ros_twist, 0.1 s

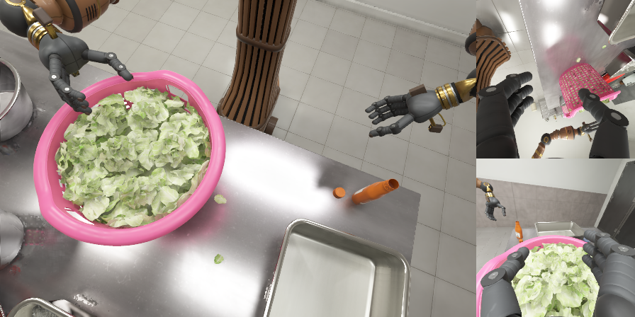R 742 -89 475, 27 95 -17, 95 -23 19, 89, tips 0 -54 145, 23 53 147, 0 53 147, -23 53 147. L 456 517 302, 31 -60 -74, 92 -2 39, 75, tips 0 47 145, 23 -45 147, 0 -45 147, -23 -45 147. Camera 925 277 888, -34 -12 -93, -39 92 3

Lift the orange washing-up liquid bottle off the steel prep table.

right_twist: {linear: {x: 0.027, y: 0.112, z: 0.029}, angular: {x: 0.53, y: 0.36, z: -0.25}}
right_gripper: {position: 0.090}
right_thumb: {thumb_x: 0.000, thumb_y: 0.000, thumb_z: 0.000}
right_index: {index_x: 0.000, index_y: 0.000, index_z: 0.000}
right_middle: {middle_x: 0.000, middle_y: 0.000, middle_z: 0.000}
right_ring: {ring_x: 0.000, ring_y: 0.000, ring_z: 0.000}
left_twist: {linear: {x: 0.045, y: 0.003, z: 0.017}, angular: {x: -0.64, y: 0.14, z: 0.84}}
left_gripper: {position: 0.076}
left_thumb: {thumb_x: 0.000, thumb_y: 0.000, thumb_z: 0.000}
left_index: {index_x: 0.000, index_y: 0.000, index_z: 0.000}
left_middle: {middle_x: 0.000, middle_y: 0.000, middle_z: 0.000}
left_ring: {ring_x: 0.000, ring_y: 0.000, ring_z: 0.000}
